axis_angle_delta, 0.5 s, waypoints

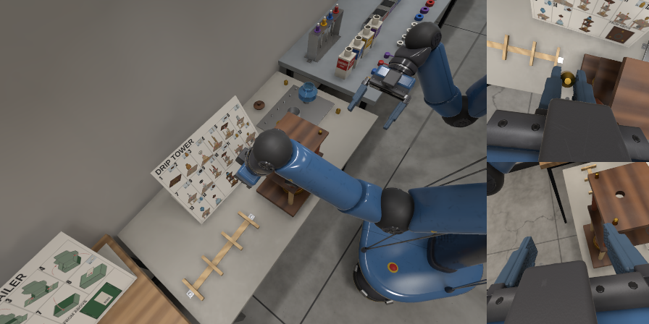R 446 -10 392, 31 79 -53, 93 -37 0, 94. L 712 245 358, 39 -10 -91, -26 -97 -1, 20. Base. Camera 529 519 988, 28 -42 -86, -93 -36 -12

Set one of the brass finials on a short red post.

right position: 0.1 0.1 0.0; rotation: -0.56 0.82 0.05 0.1
left position: 0.1 0.1 -0.1; rotation: -0.48 0.88 0.06 0.1; gripper: 0.1
base: -4.0 -9.1 7.2
